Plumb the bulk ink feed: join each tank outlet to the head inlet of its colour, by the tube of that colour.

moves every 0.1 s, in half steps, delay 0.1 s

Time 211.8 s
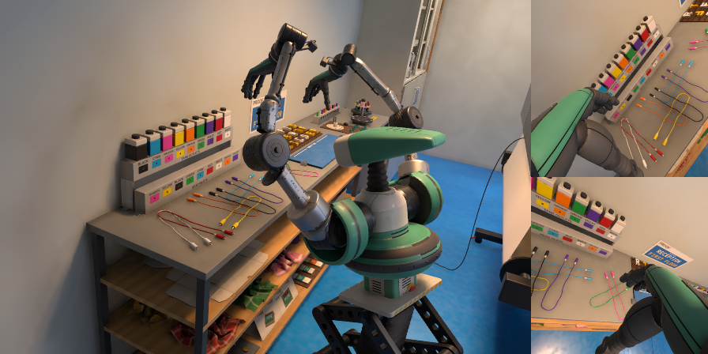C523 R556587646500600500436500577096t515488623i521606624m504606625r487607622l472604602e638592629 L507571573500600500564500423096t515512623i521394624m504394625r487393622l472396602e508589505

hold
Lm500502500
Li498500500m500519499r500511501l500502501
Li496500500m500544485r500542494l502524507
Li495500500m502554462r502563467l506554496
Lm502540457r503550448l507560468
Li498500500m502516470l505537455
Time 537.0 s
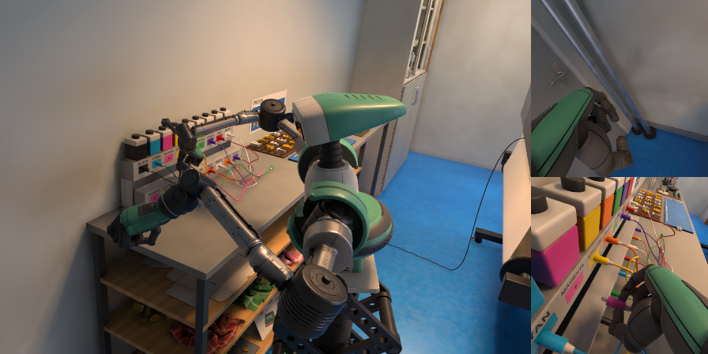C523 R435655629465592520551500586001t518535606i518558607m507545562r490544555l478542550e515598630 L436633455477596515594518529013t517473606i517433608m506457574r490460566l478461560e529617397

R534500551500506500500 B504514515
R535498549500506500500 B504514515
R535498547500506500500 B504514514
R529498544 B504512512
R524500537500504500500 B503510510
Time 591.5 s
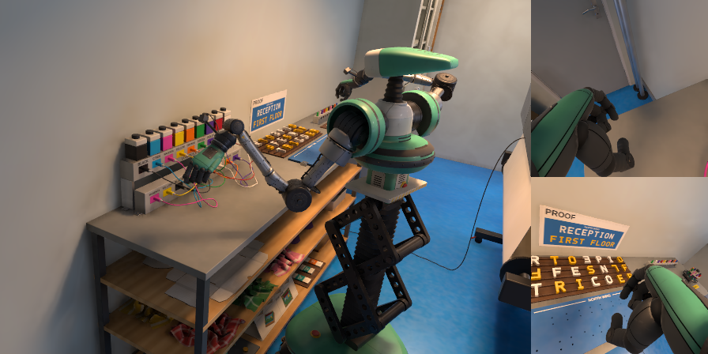C523 R603608772475596510469483593013t517527606i517566608m507544574r490540566l479539560e705571721 L454641563471594515545500590017t517476606i517430607m506456574r490460566l478461559e541655584

L500500500
hold
hold
hold
hold
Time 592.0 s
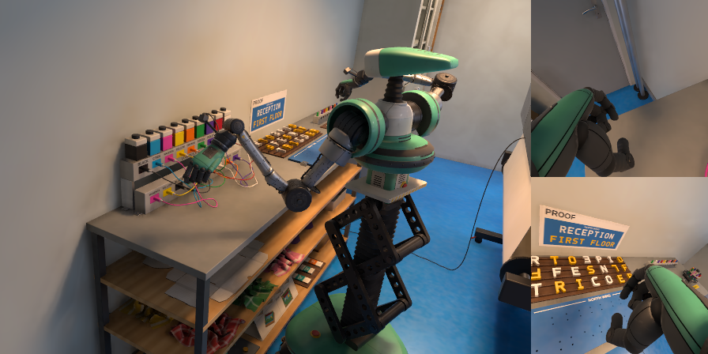C523 R603608772475596510469483593013t517527606i517566608m507544574r490540566l479539560e705571721 L454641563471595515545500590017t517476606i517430607m506456574r490460566l478461559e541655584

hold
hold
hold
hold
hold
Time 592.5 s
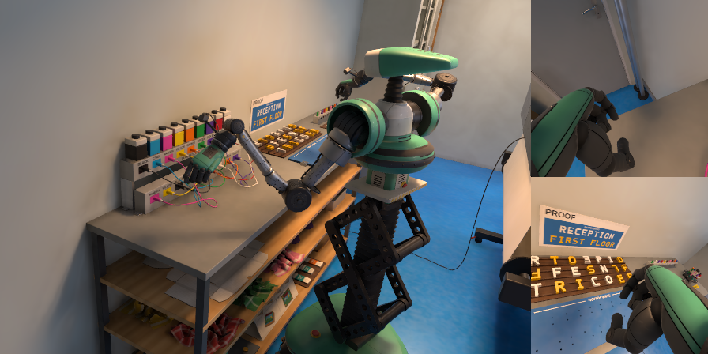C523 R603608772475596510469483593013t517527606i517566608m507544574r490540566l479539560e705571721 L454641563471595515545500590017t517476606i517430607m506456574r490460566l478461559e541655584

done
